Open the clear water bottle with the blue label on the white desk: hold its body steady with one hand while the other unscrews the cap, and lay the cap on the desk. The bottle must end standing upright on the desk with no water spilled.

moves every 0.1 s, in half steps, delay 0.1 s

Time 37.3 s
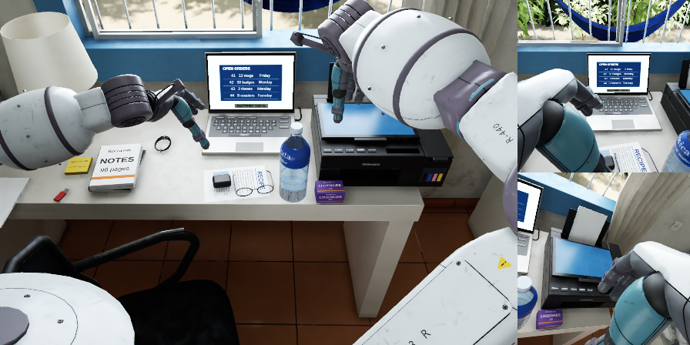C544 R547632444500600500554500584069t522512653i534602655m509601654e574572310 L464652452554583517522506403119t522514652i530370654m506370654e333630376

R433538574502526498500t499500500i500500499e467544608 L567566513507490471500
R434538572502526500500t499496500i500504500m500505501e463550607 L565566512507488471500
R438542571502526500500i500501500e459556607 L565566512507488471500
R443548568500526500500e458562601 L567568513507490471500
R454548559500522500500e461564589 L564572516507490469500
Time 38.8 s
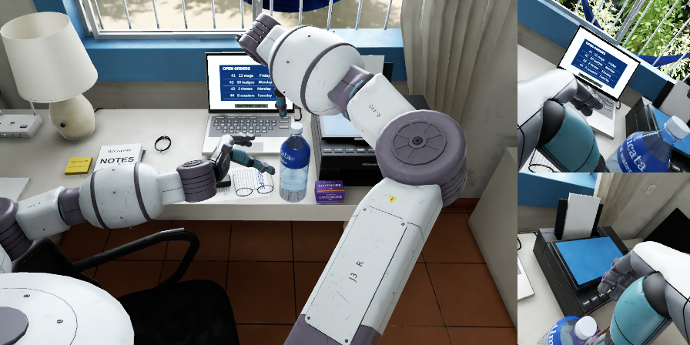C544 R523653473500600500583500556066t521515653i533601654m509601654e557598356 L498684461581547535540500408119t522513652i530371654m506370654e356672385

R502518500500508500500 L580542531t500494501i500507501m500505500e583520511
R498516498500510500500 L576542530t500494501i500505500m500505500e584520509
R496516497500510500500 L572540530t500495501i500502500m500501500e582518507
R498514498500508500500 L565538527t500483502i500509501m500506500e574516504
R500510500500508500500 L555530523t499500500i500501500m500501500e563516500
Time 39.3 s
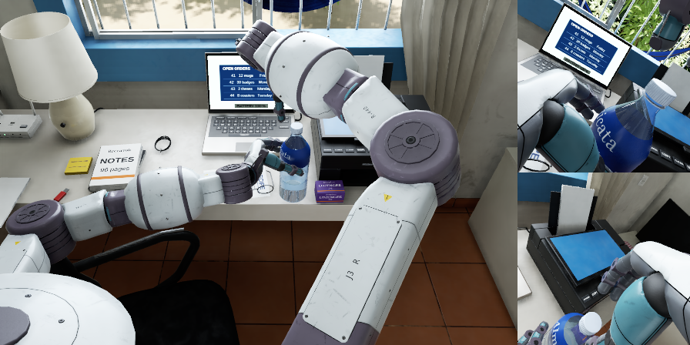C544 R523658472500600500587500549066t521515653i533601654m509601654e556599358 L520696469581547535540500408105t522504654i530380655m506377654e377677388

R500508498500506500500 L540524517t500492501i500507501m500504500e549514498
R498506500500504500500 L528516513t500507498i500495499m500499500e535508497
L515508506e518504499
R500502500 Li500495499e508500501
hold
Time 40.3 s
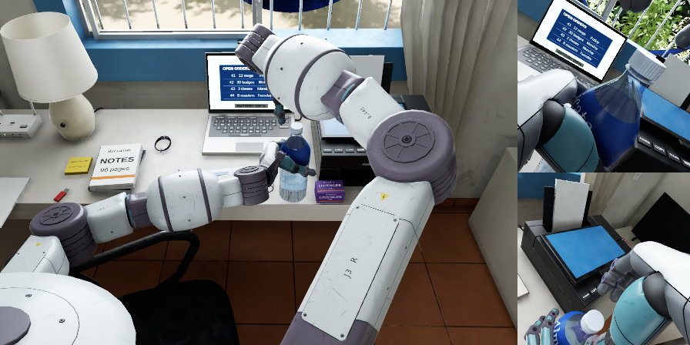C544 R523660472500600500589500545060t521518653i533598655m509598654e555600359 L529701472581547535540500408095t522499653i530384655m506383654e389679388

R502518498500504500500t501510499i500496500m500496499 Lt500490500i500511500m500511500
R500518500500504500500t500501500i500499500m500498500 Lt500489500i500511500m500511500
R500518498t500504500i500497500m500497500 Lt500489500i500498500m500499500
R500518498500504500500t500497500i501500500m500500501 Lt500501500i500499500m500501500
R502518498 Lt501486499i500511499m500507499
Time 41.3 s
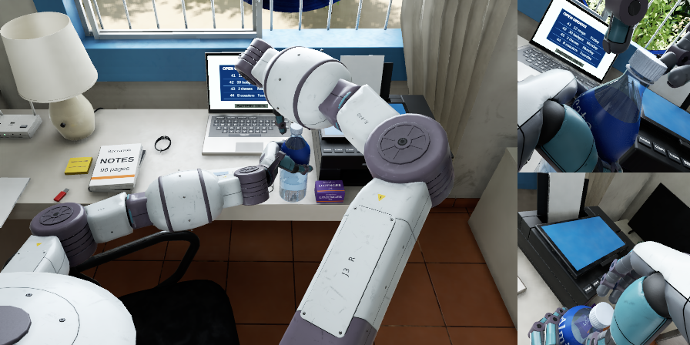C544 R523668472500600500592500540054t521521653i534595655m509595655e555603360 L529701473581547535540500408063t522482653i530402654m506395654e389679388

Li500528495
hold
hold
R500500498t500504500i500497500m500496500 L500502500
Rt500507500i500493500m500493500 L500504500
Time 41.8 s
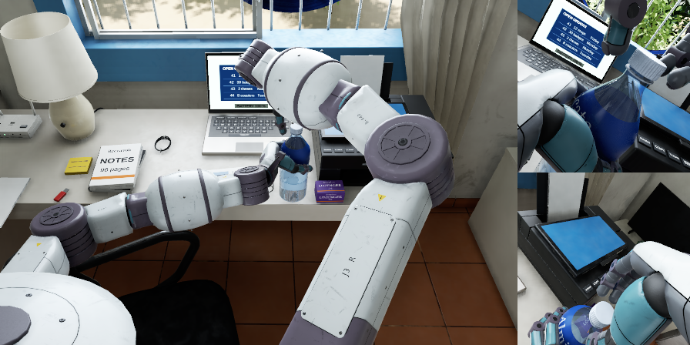C544 R523669472500600500592500540054t521521653i534595655m509595655e555603360 L529701472581547535540500408062t522482653i530402654m506395654e389679388

R500500498t500510500i500490500m500490500 L498508500
Rt500511500i500489500m500490500 L498510500
Rt500510500i500489500m500489500
Rt500510500i500489500m500489500
Rt500502500i500499500m500499500
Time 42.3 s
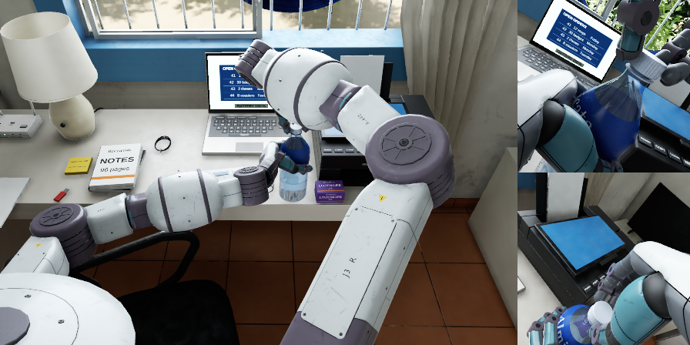C544 R523669471500600500592500540027t522534653i534582655m509581655e555603360 L528701472581547535540500408062t523481653i531402654m506395654e389680388

Rt501514495i499493497m500494496
Rt503531488i497485494m499487493
Rt505542481i497478491m499479490
Rt505540483m499480491
Rt505541483i496476492m499479491
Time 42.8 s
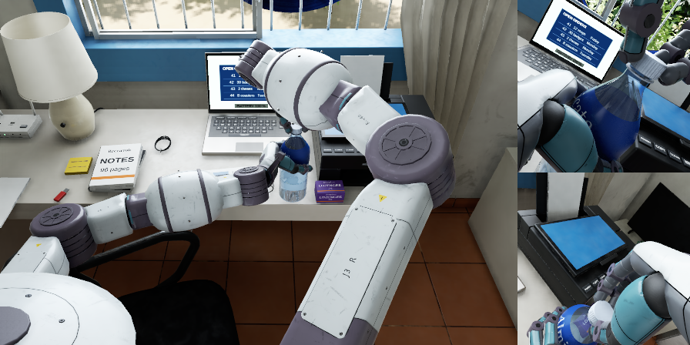C544 R523669471500600500592500540023t521537652i535581654m509580654e555603360 L528701472581547535540500408062t523481653i531402654m506395654e389680388

hold
Rt505541482i496477492
hold
hold
R498498502500486500500
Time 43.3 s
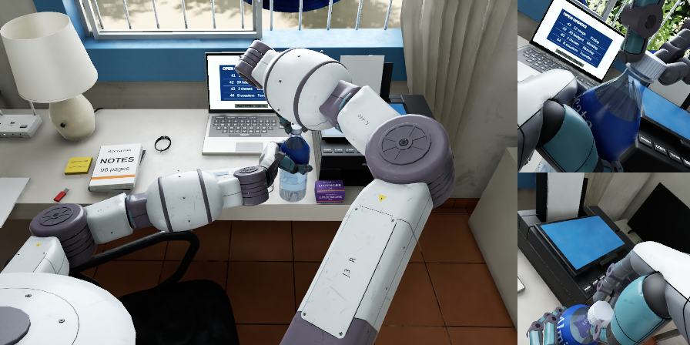C544 R523669471500600500592500540022t521537652i535580654m509579654e555603360 L528701472581547535540500408062t523481653i531402654m506395654e389680388

R498498502500470500500
R500500502500462502500
R500500502500462502500 Lt500456488
R500500502500464502500
R498500502500468502500m499483492
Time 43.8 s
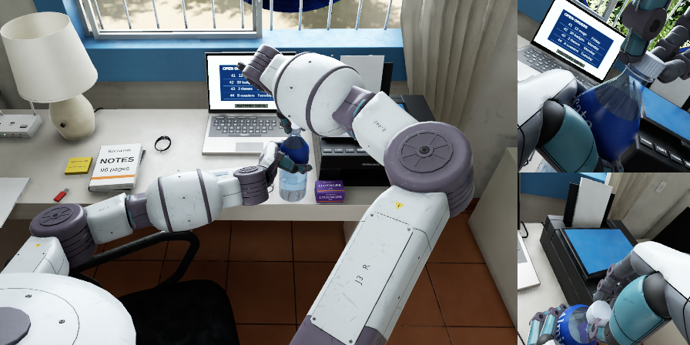C544 R523669471501600500578500563022t528536653i534581655m509577653e561603356 L528701473581547536541500409062t524481653i530402654m506395654e388680388

R498500502500472502500
R498500502500474502500t495542481i496475491e527516486
R498500502500476502500
R500500502500476502500t492541482m499486493
R498500502500478502500
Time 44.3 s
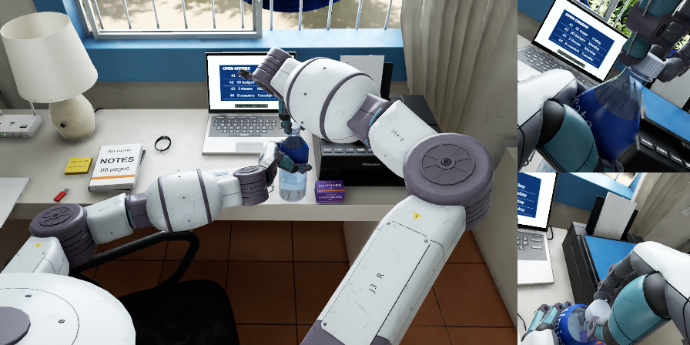C544 R523669471501600500562500578021t531537652i534582655m508575653e567605352 L528701473581547536541500409062t524481653i530402654m506395654e388680388

R498500502502478502500
R498500502502478502500t490540482 Lt498457488m501521496
R500500502500478502500
R497500504500478502500t488540482m501488494
R497500504500478502500
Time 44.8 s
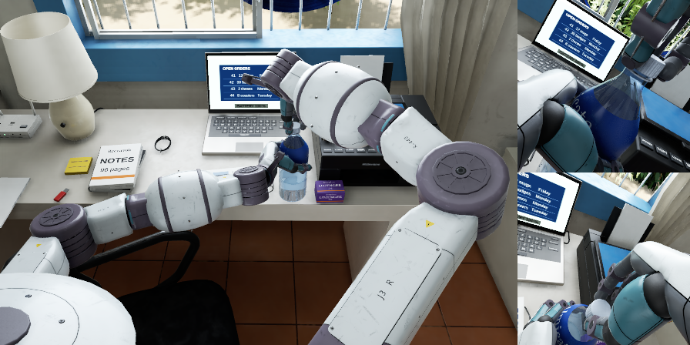C544 R523669471501600500548500588019t532538652i534583655m507573653e571607349 L528701473580547536541500409062t524481653i530402654m506395654e389680388

R498500502500476502500t486540481i497473490
R498500502500478502500
R498500502500484502500t484540481
hold
Rt482540481
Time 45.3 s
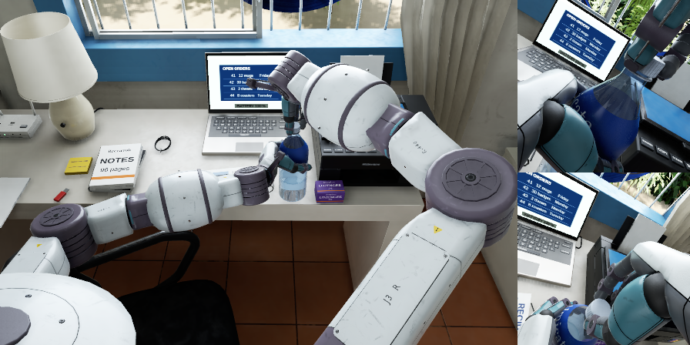C544 R523669471501600501536499593019t532538652i534583655m507573653e574608347 L528701473580547537542499409062t524481653i530403654m506395654e389680388

hold
hold
R496500501500490502500t482539481i496474491m501490495
R495500503500484502500 Lt497457488
R495500503497480504500
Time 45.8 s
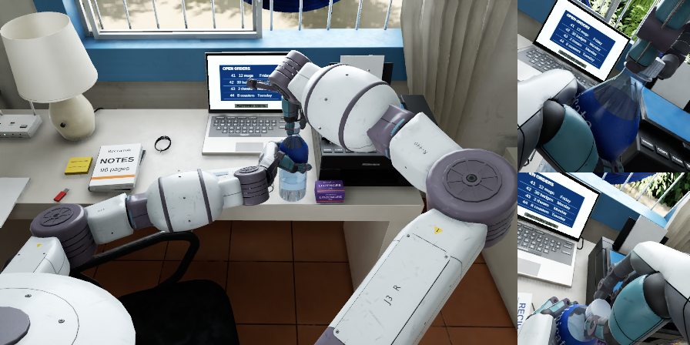C544 R523669471502600501533499594020t530538652i534583655m507574653e574609347 L528701473580547537542499409062t524481653i530403654m506395654e389680388

R496500501497476504500 L507510497
R500502502500478502500t495538483i497477492m501481492
R502500500500480502500t506531489i498486495m500479492
R502498500t512526493i498492497m499480493
R502498500498496502500t516529491i497492497m498479492
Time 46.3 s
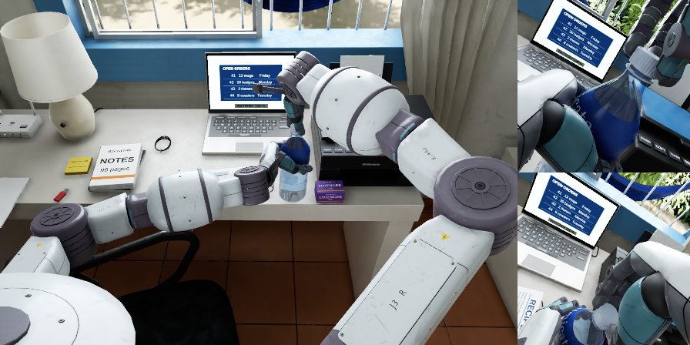C544 R522669471501600501516499599016t501540649i535571652m510582654e577611345 L529701472581548535540500408061t522481653i531404654m506396654e389680388

Rt517530491i497493497m498480493
Rt517529491m499481493
R502500500498496502500t517530491m499483494
R500500500498474502500t516525493i498492497m500486495
R500500500498452500500t514518496i498495498m500489497
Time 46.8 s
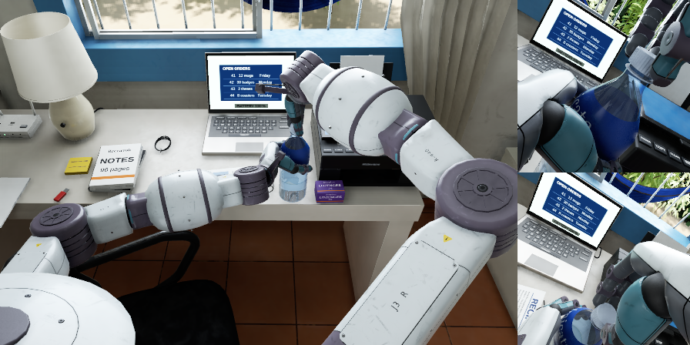C544 R523669471500600501512499599020t508538651i534575653m509581654e578611345 L528701472581548535540499408061t522481652i531404654m506396654e389680388

R500500500498436500500t513518496e519538497
R498500500498428502500t510519495i498492497m500488496
R498502500497426504500t507518495i498491497m500491496
R498500500497426504500 L504510503502500500500
R500500500498426502500t505517496i498491498m500493498e484544534
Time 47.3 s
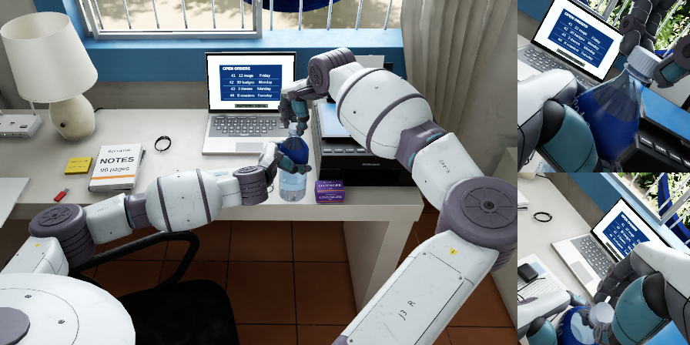C544 R523668471501600501459500591023t517535652i534579654m509580654e581620345 L528701472581547535540499408061t522481652i531404654m506396654e388680388

R500500500498422502500
R498500500498418502500t505517496
R498500502498414502500i498492497
R498500502498408500500
R498500502498426500500
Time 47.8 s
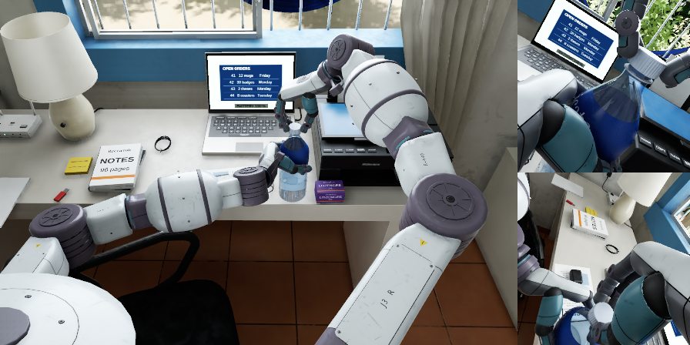C544 R523668471500600501406499533024t519535653i534579654m509579654e573630356 L528701472581547536541500409061t522481652i531404654m506396654e388680388

R496500499496462499500
hold
R500500498 L506510501
hold
R498500502t502509498i499496499m500497499 L503512505
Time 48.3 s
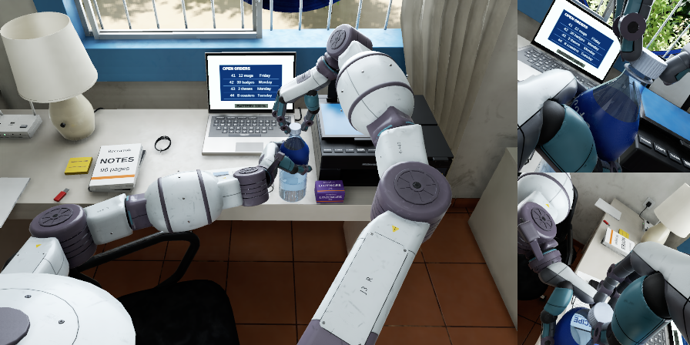C544 R523669471499600501400499508024t520534653i534579654m509579654e562631365 L528701472581547536541500409061t522481652i531404654m506396654e388680388

Rt499500500i500499500m500500501
Rt500499500i500501500m500501500 L504510503
Ri500501500
Rt501501500i500502500m500502500
R500502500i500502500m500502500 L502510502
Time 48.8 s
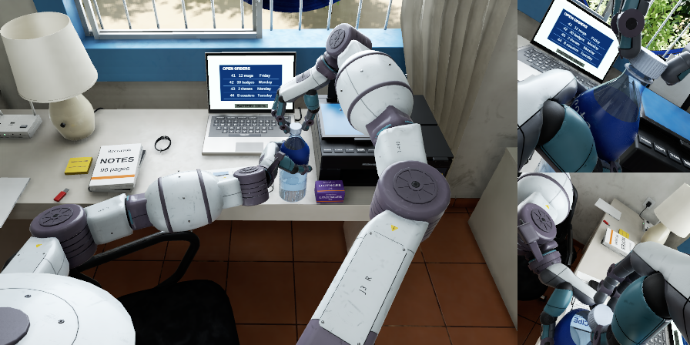C544 R523668471499600500400499508029t519530653i534580654m509580654e562631365 L528701472581547535540500408061t522481652i531404654m506396654e389680388

Rt501498499i500505500m500505500
Rt502498499i500506500m500506500
Rt503498499m500505500
Rt503499500
R502500500500522500500t503500500
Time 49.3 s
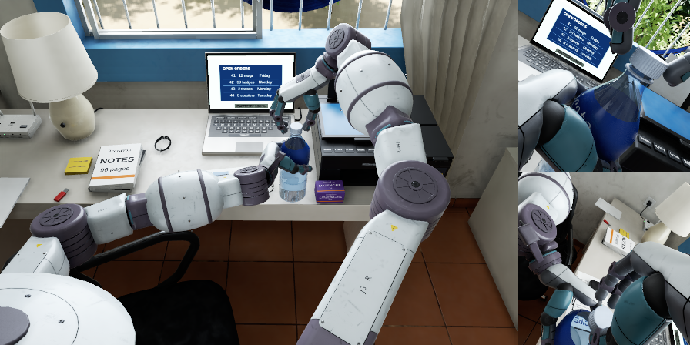C544 R523668471500600500400500508039t520527653i534586654m509586655e562631365 L529701472581547535540500408061t522481652i531404654m506396654e389680388

R502500502500560498500e567498446
R504498501500586498500t500502500
R502496500502590500500 L500510500
R500500500502584502500
R498500502504580501500
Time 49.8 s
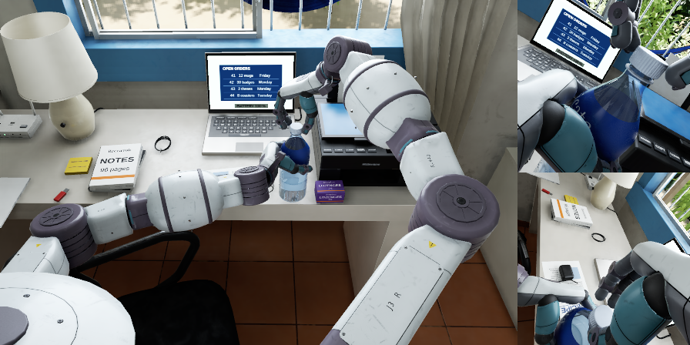C544 R523668471501600499423501563038t522528653i534587654m509587655e575627354 L529701472581547535540500408061t522481652i531404654m506396654e389680387

R502502502504576501500 L500510502
R502500502504574501500e513460470
R502500502502574500500
R500502502502574498500
R499498504502576498500e480452501
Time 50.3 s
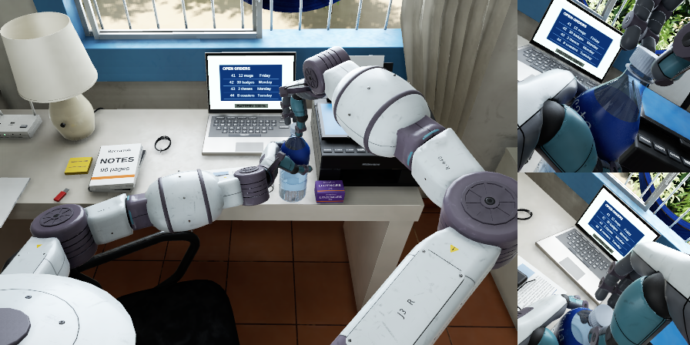C544 R523668471499600499474501597038t522528653i534587654m509587655e581617344 L529701472581547535540500408061t522481652i531404654m507396654e389680388

R500500502500582498500e471468516
R502500502500586498500e465484529
R502504502501592496500
R501502504501600496500e426470555
R497500504501604496500
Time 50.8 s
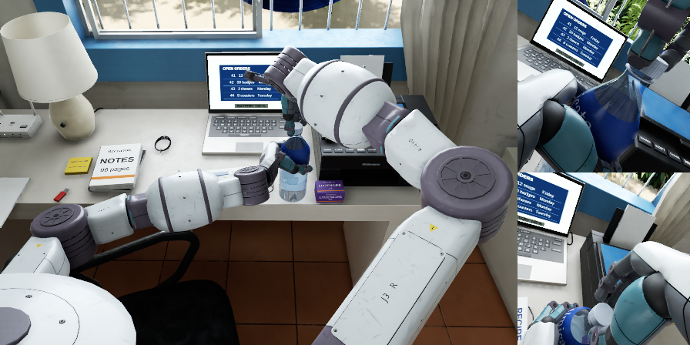C544 R523667471498600500547501588038t522528653i534587654m509587655e573609349 L529701472581547535540500408061t522481652i531404654m506396654e389680388

R498500502499598496500
R500502502499564496500 Lt500456488i498525495
R500502502499526496500
L502510500
R502500500
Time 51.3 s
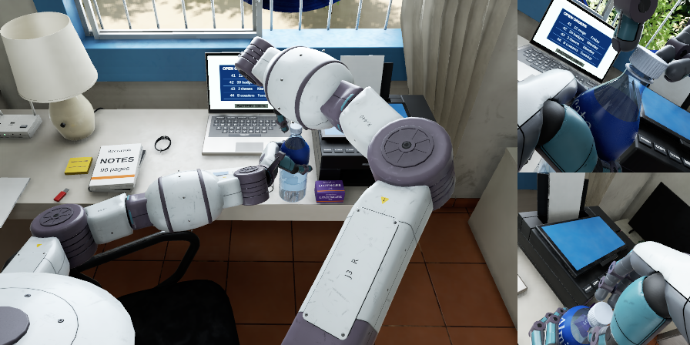C544 R523667471499600500592501540038t522528653i534587654m509587655e556604360 L529701472581547535540500408061t522481652i530404654m506396654e389680388

L500510502
L500510502
R504504503
R504504503
hold
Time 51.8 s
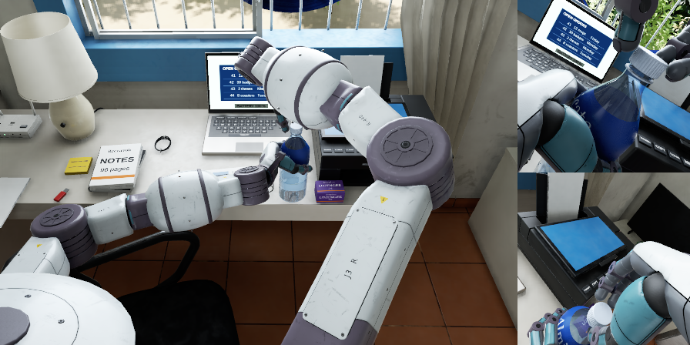C544 R523667471500600500592500540038t522528653i534587654m509587655e556604360 L529701472581547535540500408061t522481652i530404654m506396654e389680388

R502502502
hold
hold
Rt500502500i499498500m500497500
Rt500506500i499494500m500493500
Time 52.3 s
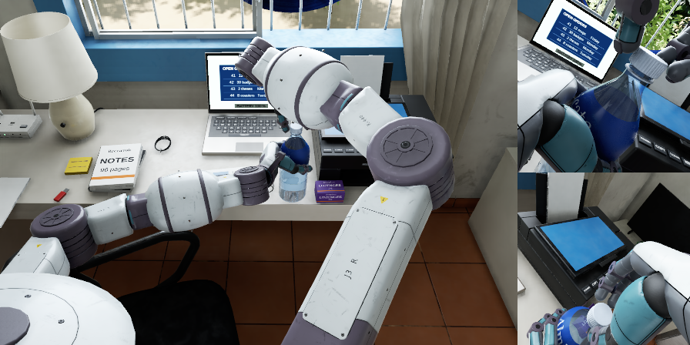C544 R523667471500600500592500540038t522529653i534587654m509587655e556604360 L529701472581547535540500408061t522481652i530404654m506396654e389680388

Rt500509500i500491500m500490500
Rt500510500i500491500m500495500
Rt500499500i500501500m500499499
Rt500505498i499499499m499497498
Rt501511497i499496498m499493497
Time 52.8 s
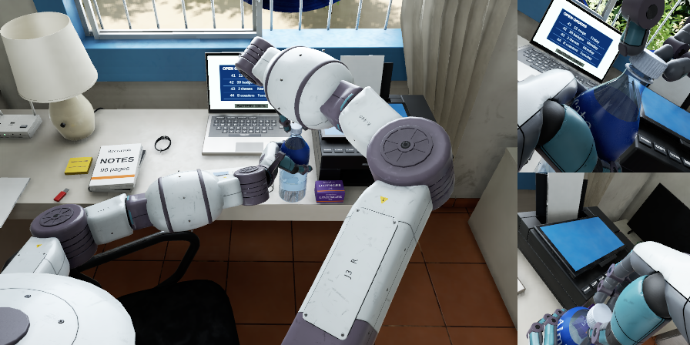C544 R523667471500600500592500540028t522533653i534581655m509581655e556604360 L528701472581547535540500408061t522481652i530404654m506396654e389680388

Rt501516496i499492498m499491497
R500502502500482500500
R502502502500442500500t501516496i499492498m500491497e554512468
R502502500500410502500
R504502501500398502500
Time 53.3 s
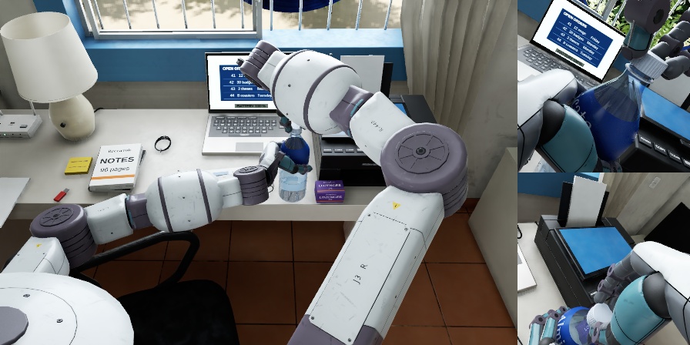C544 R523668471501600499578500563025t522535653i534580654m509580654e561605357 L528701472581547535540500408061t522481652i530404654m506396654e389680388

R500502502500400502500 L502510500
R498502502500406502500e566544456 L500510502
R500502502501412504500
R502504502501418504500
R500504502499422504500
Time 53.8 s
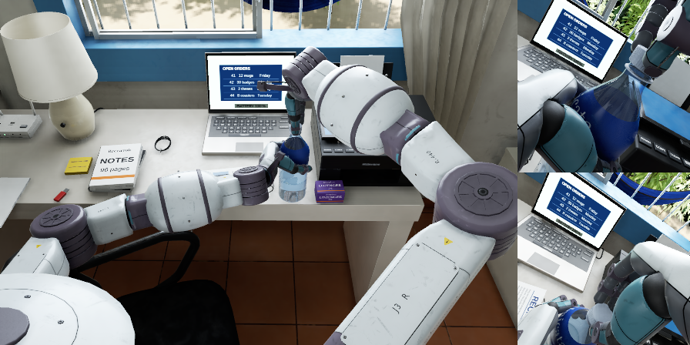C544 R524667471501600500503500600025t522535653i534580654m509579654e578614345 L528701472581547535540500408061t522481652i530404654m506396654e389681388

R498502502499426504500e516548503
R498502502499426504500
R502504502497426504500
R500502502497424504500 L502510502
R498502502498422502500 L502510502
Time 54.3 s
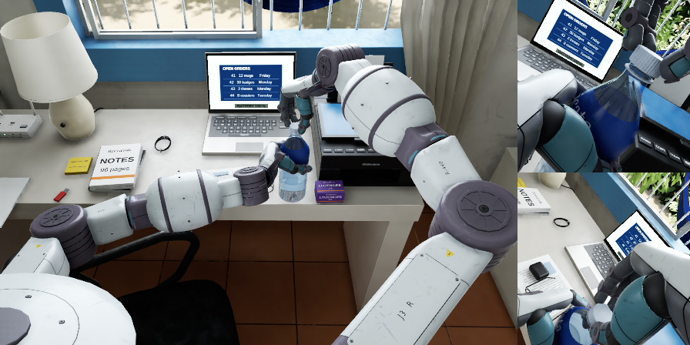C544 R524667471501600500439500579025t522535653i534580654m509579654e581624347 L528701472581547535540500408061t522481652i530404654m506396654e389681388

R498502502500418502500
R498502502498412502500e430526572
R500500502498408500500
R497498504498434500500
R496492501
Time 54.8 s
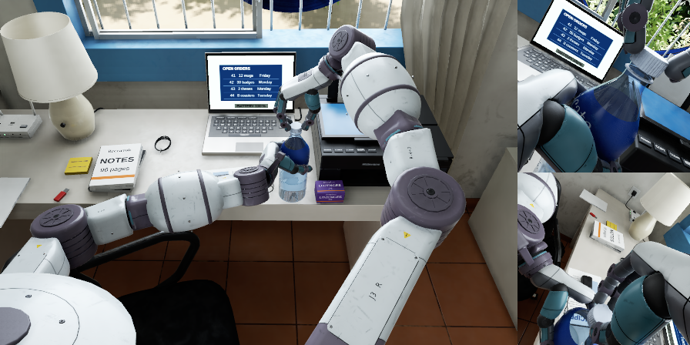C544 R524667471499600501402499521025t522534653i534580654m509579654e567631362 L528701472581547535540500408060t522481652i530404654m506396654e389681388

R500492498496494497500
L504510501
R500500502 L502510502
hold
R500498502 Lt500462491i499522496m501517497
